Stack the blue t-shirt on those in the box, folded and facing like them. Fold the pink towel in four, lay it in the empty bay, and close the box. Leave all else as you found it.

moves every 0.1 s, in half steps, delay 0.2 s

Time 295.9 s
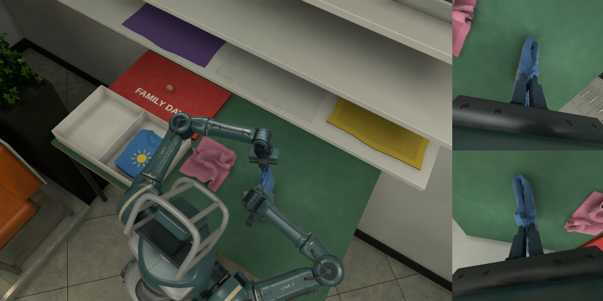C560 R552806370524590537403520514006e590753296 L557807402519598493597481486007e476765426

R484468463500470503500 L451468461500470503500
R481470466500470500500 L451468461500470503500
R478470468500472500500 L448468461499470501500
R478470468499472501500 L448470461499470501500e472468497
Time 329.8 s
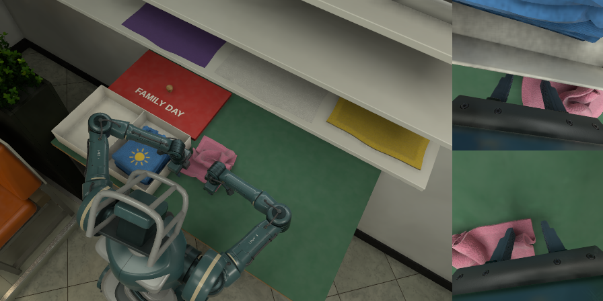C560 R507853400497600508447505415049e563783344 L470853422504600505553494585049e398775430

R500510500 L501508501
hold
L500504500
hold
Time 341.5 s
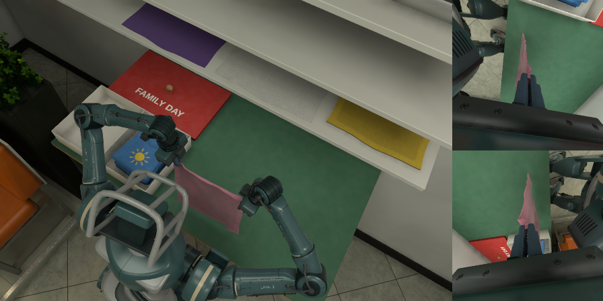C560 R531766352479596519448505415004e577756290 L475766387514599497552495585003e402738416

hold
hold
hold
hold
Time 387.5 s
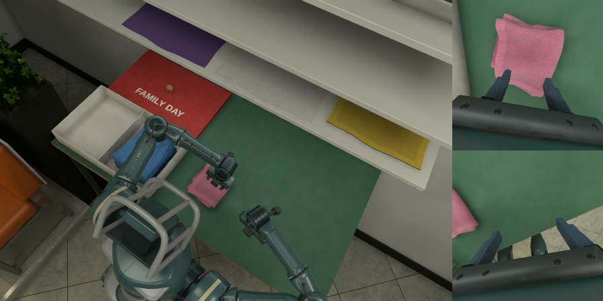C560 R543815341504600508568503427100e581770274 L509835399479597514579526444060e455770424

L516530490506500506500
L511522495
L506510497501502501500
L501504499
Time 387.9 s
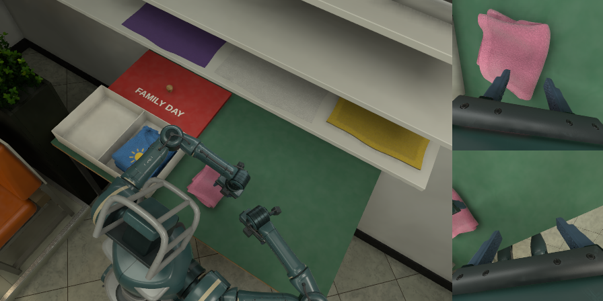C560 R543815341504600508568503427100e581771274 L515842394470593520577536447063e467774417

L500500500500500500500
hold
hold
hold
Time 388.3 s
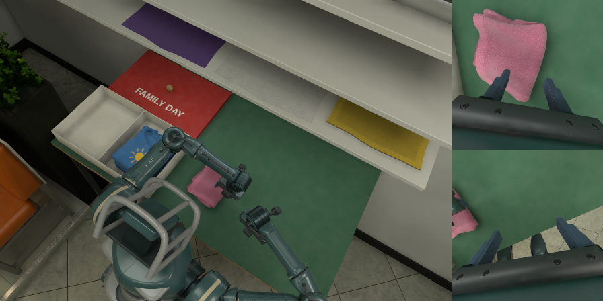C560 R543815341504600508568503427100e581771274 L516843394470593521576537446063e468775416

L500516500
L500530500
L500534500
L500528500
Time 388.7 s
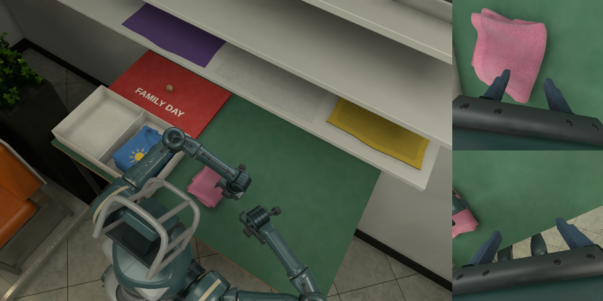C560 R543815341504600508568503427100e581771274 L516846394470593521576536446063e468775416

L500524500e501504499
L500518500
L500512500
L500508500
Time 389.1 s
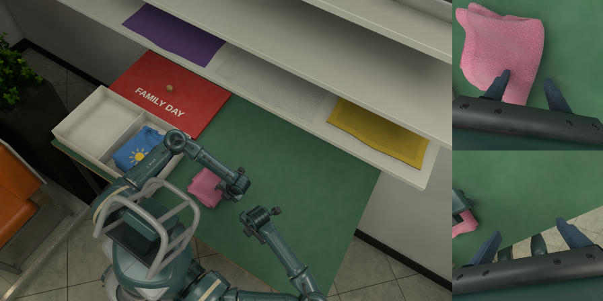C560 R543815341504600508568503427100e581771274 L516851394470593521576536446063e469779416

L500506500
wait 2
L497508503500500500493
L494508503500500500487
L491510505
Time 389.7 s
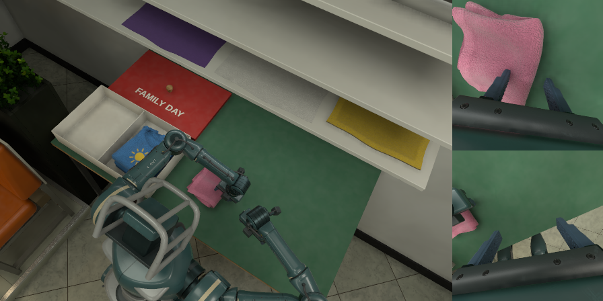C560 R543815341504600508568503427100e581771274 L516852394470593520576536446062e469779416

L490508507501500501489
L489508508
L490506507501500501494
L489506508501500504500
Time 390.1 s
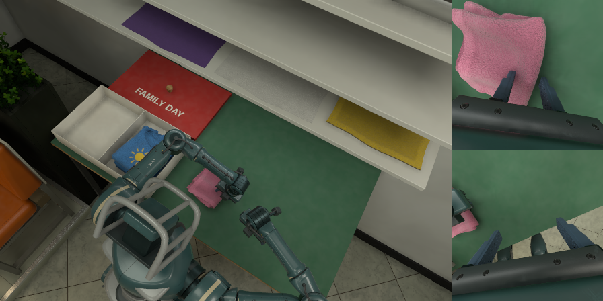C560 R543815341504600508568503427100e581771274 L515853395471594520577535446042e468779417

L490506507503500506492
L490506507507500510500
L491504505510500513493
L490504507512500519500
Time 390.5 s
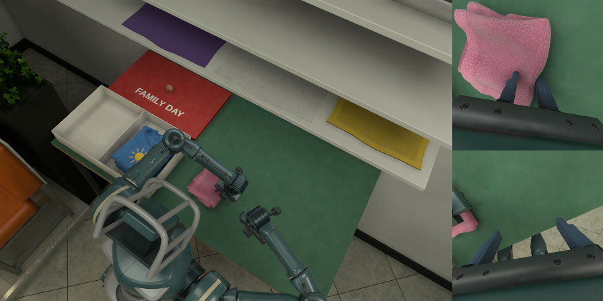C560 R543815341504600508568503427100e581771274 L514853396469593521576537447029e468779417

L491502505515500521492
L489504505518500524500
L491502505518500524500
L493504504512500516492
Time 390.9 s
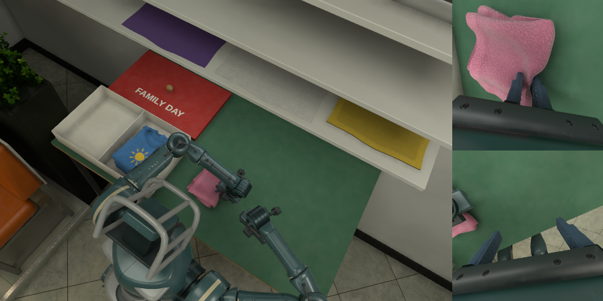C560 R543815341504600508568503427100e581771274 L512853397459587528571550450016e473780413

L493506504504500507492
L496504501501500501495
L497504500500500500495
L497504500500500500495
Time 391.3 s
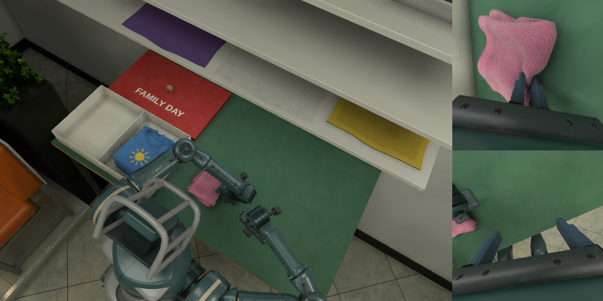C560 R543815341504600508568503427100e581771274 L512853397449579535564562455010e477782408

hold
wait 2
L496492501496500499500e499480501
L494478503494498494500e490458507
L490462504493498490500e476450518
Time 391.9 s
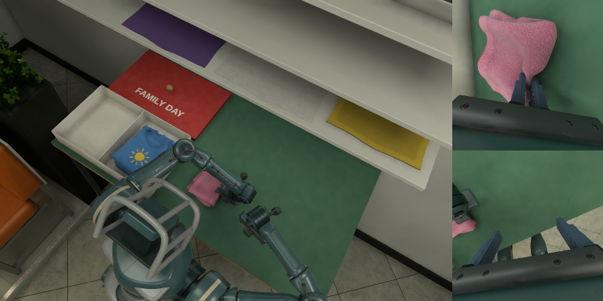C560 R543815341504600508568503427100e581771274 L512853397450579536564562455009e477781408

L489448505492498489500
L487442504490496487500
L486442505490494487500
L484444507490490484500
